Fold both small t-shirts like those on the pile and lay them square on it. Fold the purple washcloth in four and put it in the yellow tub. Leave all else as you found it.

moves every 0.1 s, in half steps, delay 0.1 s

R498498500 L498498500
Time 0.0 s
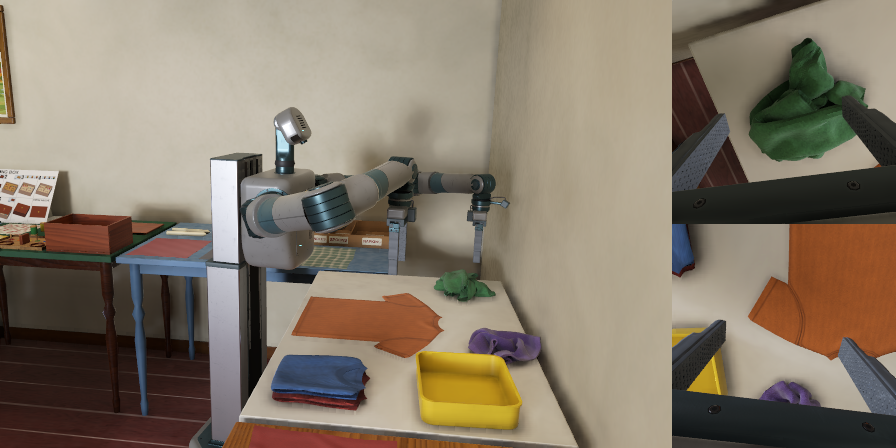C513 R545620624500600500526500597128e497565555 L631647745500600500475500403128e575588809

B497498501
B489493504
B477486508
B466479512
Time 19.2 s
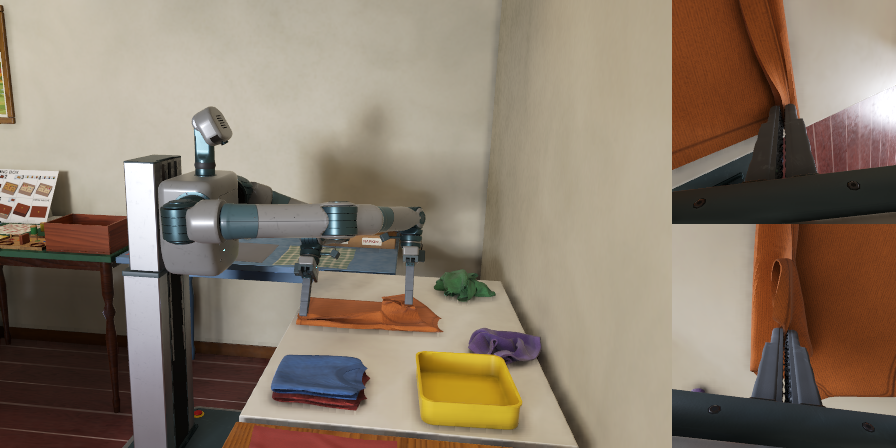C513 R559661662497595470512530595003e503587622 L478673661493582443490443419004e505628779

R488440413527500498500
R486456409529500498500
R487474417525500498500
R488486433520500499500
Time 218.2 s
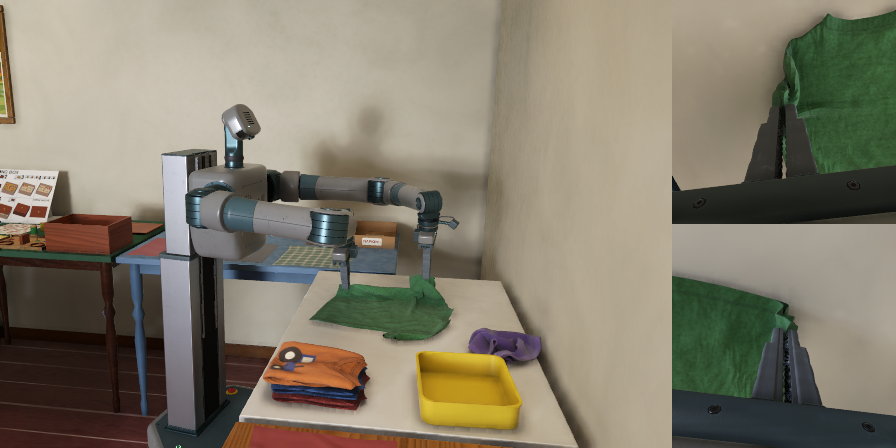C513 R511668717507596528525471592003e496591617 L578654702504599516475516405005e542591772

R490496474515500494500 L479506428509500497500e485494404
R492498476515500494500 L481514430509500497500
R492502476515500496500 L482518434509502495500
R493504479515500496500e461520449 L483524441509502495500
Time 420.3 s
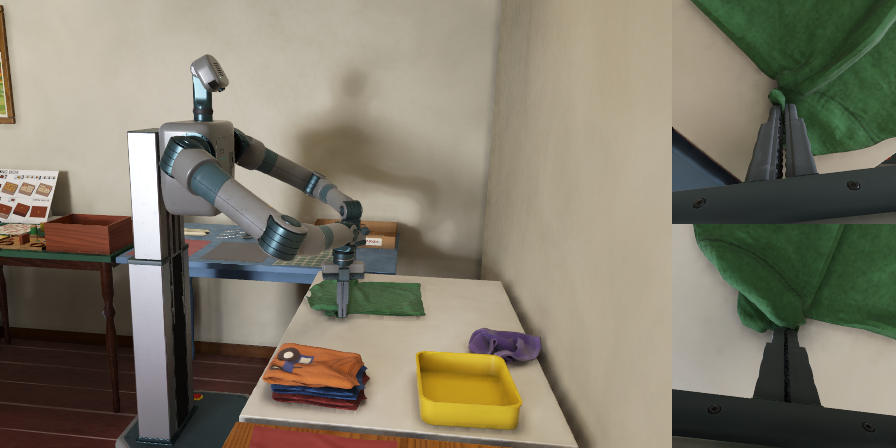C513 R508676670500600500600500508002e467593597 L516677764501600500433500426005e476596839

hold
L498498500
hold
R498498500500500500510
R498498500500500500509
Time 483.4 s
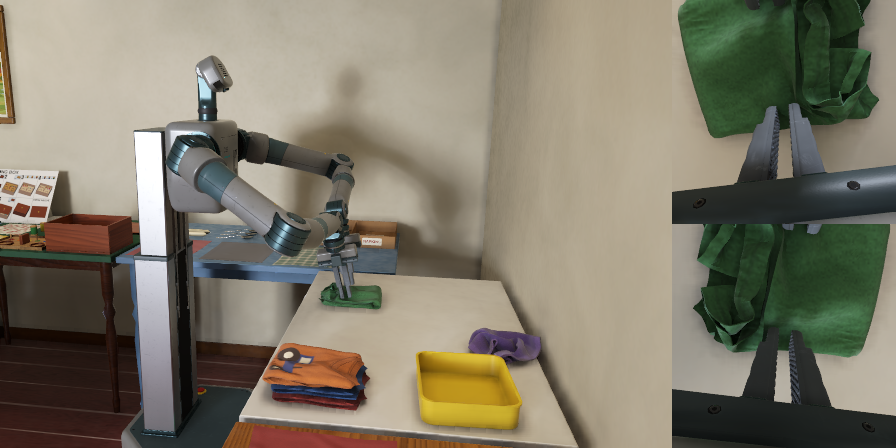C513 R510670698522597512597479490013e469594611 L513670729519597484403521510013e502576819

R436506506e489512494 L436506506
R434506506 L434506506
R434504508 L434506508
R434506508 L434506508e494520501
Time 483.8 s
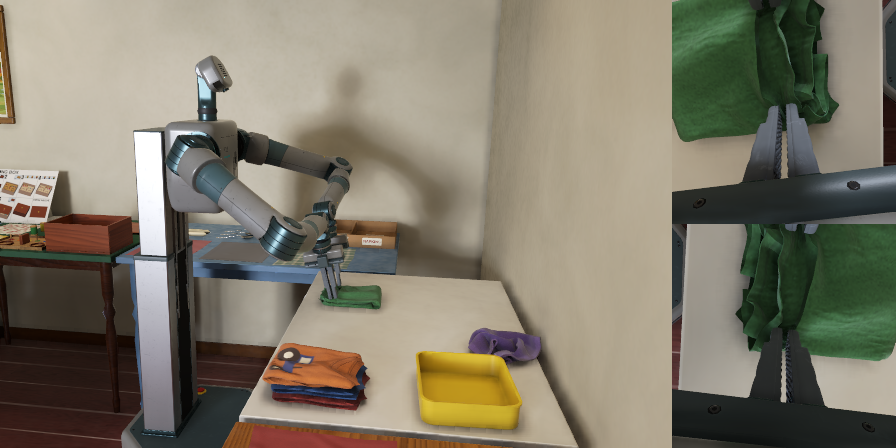C513 R499671700522597512597479490006e467597609 L502671730519597484403521510007e501580820

R438502506 L438504508e496514499
R449490504499500504500 L448490506499500504500
R461474504501500508500 L463472504501500508497
R477458502500500510500 L478458500500500510500
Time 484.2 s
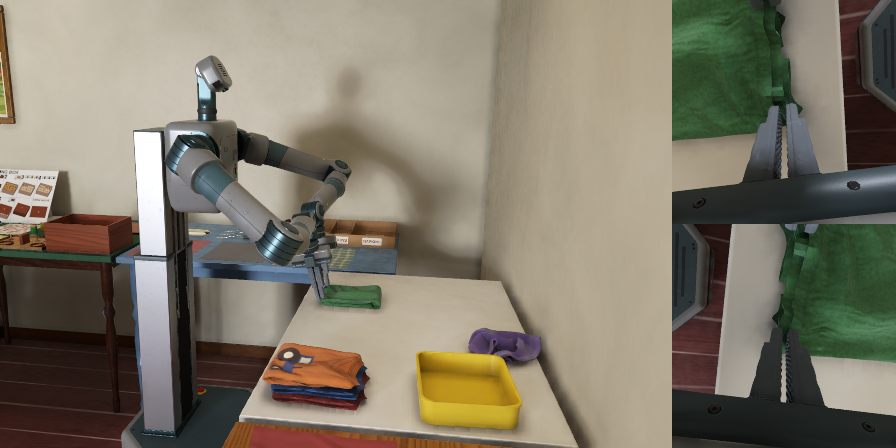C513 R489671701521597512597480490006e464600609 L492671731518597484403520510007e500583820

R488454502500500510500 L488454500502500512506
R496466501501500508500 L494466501
R498482502
hold
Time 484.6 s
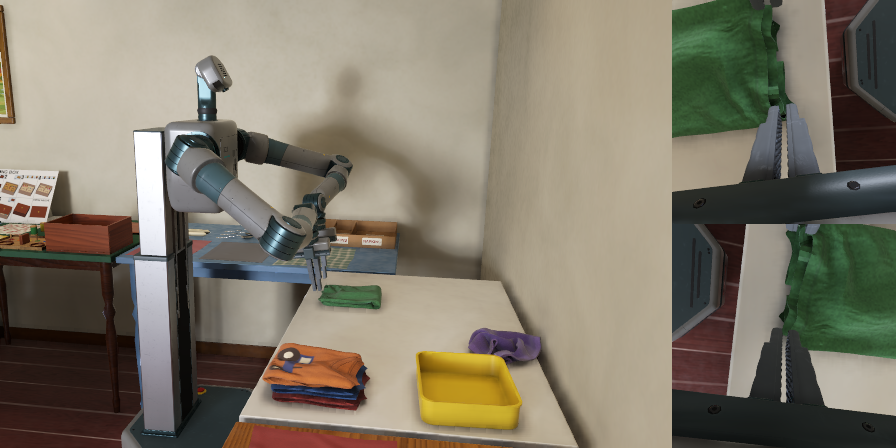C513 R487665701516598512598486490006e466597609 L491665731513598485402514510007e501578821

hold
R498498500
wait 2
R499484484498500500500
R499470467
R502458448496500499500
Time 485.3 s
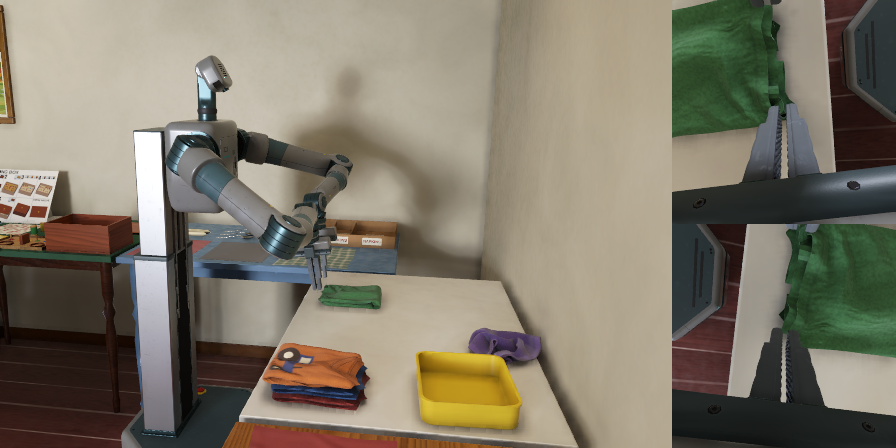C513 R487664700515598512599486490006e466596608 L491665731512598485402514510007e501577821

R502456439
R503456430496500499500
R506456422496500499500e467446438
R510456414
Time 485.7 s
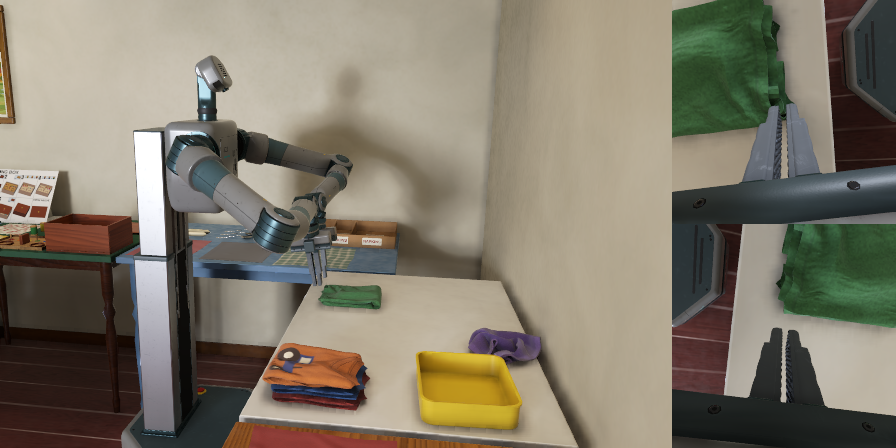C513 R488656689515598510598486490006e463589600 L491665731512598485402514510007e501577821

R509458406496500501500
R512458401496500501500
R513460395494500499500
R515460391494500499500
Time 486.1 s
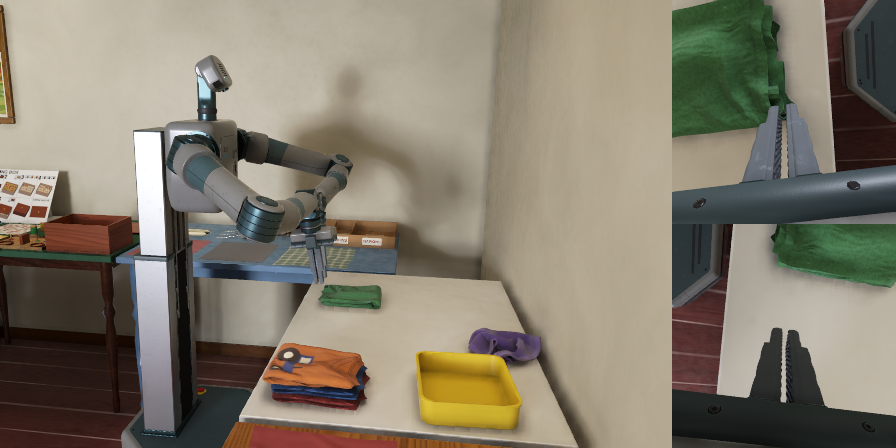C513 R490649673515598508599486491006e455580588 L491665731512598485402514510007e501577821

R514462385494500499503
R517464381494500501500
R516466377494502499503e425452450
R518468375494502499500e424454454
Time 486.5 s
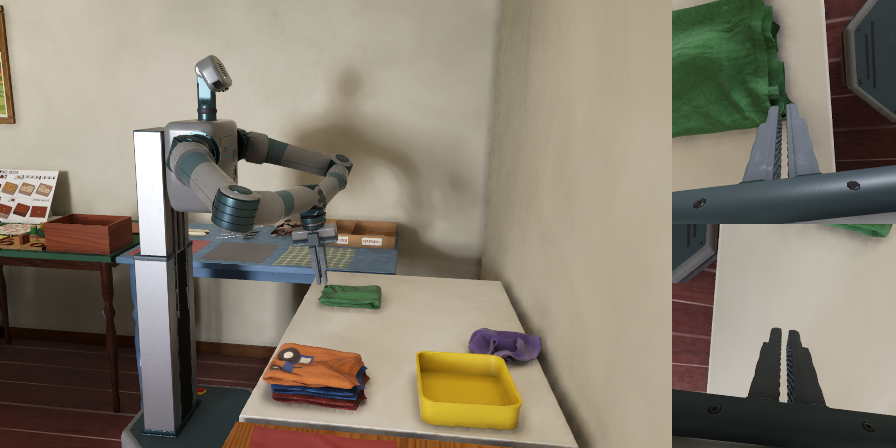C513 R493643652515599505598485491010e442572577 L491665731512598485402514510007e501577821

R516468373494500499500
R518470371494500501500
R517474369492500499504
R517478367492500499500
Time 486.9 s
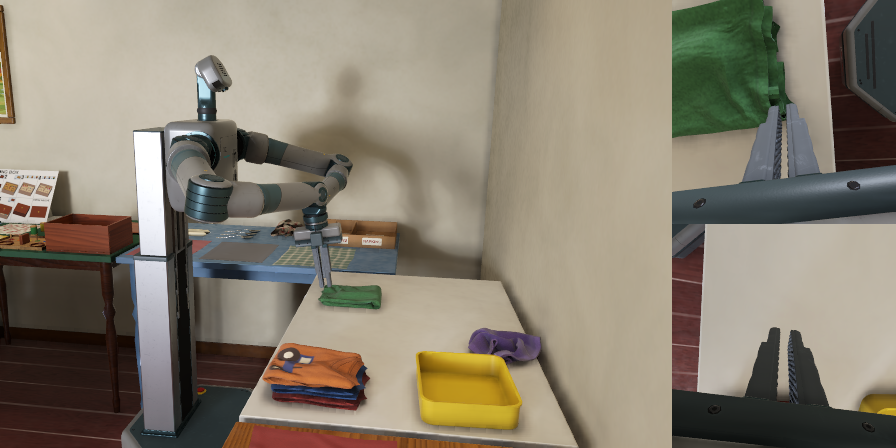C513 R496638630515599502598485491014e428564569 L490664731512598485402514510007e501577821

R517478367492500499500
R517478367
R517482369494500501504
R517484369492500499500
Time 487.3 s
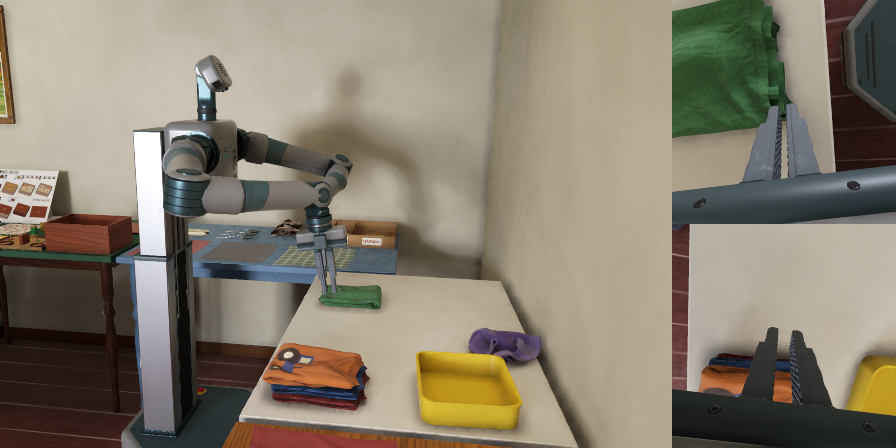C513 R499635607516599499598484492018e417560565 L491665731512598485402514510007e501577821

R516488373492500499500
R514490373492502499500
R512492376492502499504e486486496
R509494380e490492498
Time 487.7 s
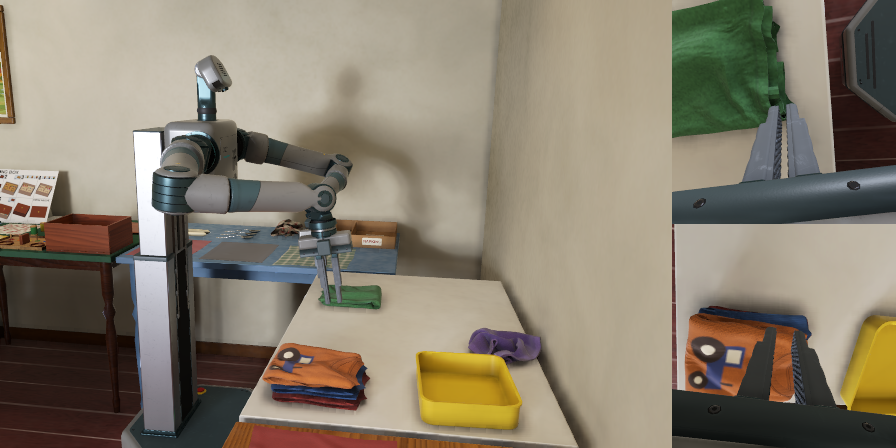C513 R502633584516599495598484492022e411559564 L491665731512598485402514510007e501577821

R508496384494500499500e494496499 L498498502
R507500390494500499500
R505504393492500499503
R506504400
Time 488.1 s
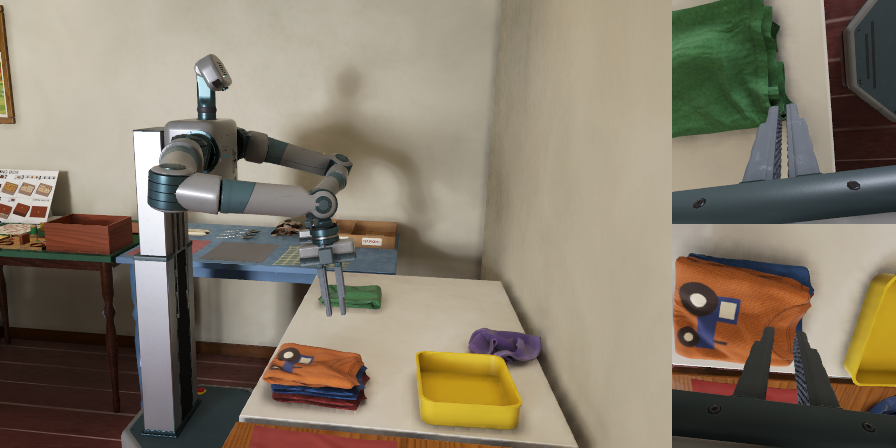C513 R504633564516598493598484492025e409557563 L490665731512598485402514510007e501577821

R503506405494500499500
R500508413494500499500
R498510421494500499503
R495512428
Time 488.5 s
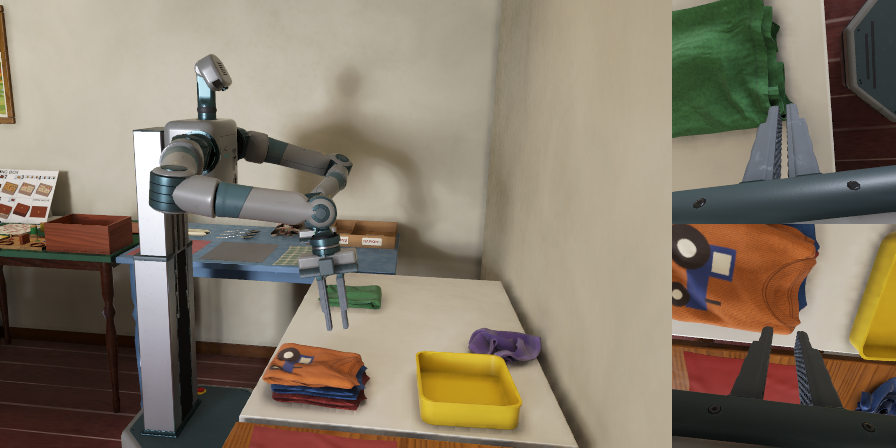C513 R505635547516598490598483493028e409558563 L490665731512598485402514510007e501577821

R496512439496500499500
R494508459
hold
hold
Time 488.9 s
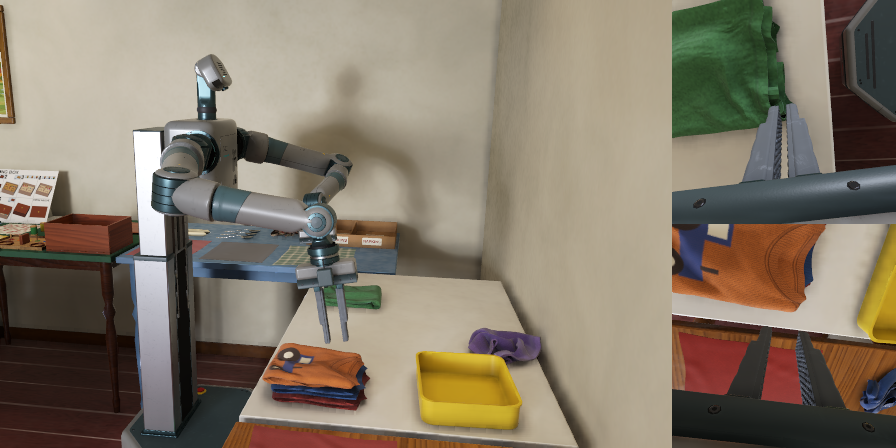C513 R504637537516598489598483493028e410559564 L490664731512598485402514510007e501577821

hold
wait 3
R499496504
hold
hold
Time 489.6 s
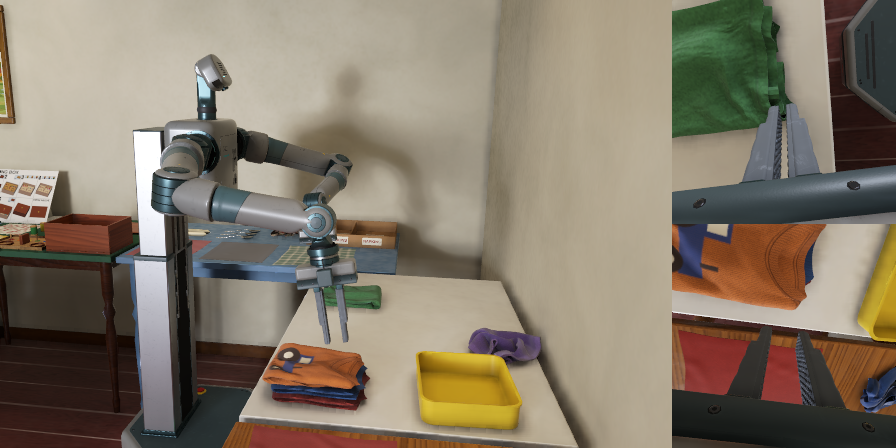C513 R504637537516598488598483493028e410559564 L490664731512598485402514510007e501577821

R497510493
R497526481
R496550473500502500500e519510505
R499564469
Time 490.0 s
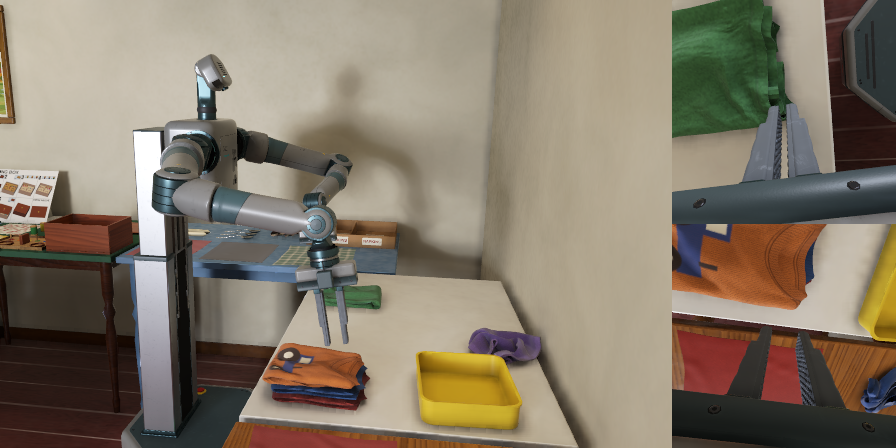C513 R504639536516598488598483494028e411560564 L490664731512598485402514510007e501577821

R500576476
R501582482502500500500
R500586490502502498500
R501582494
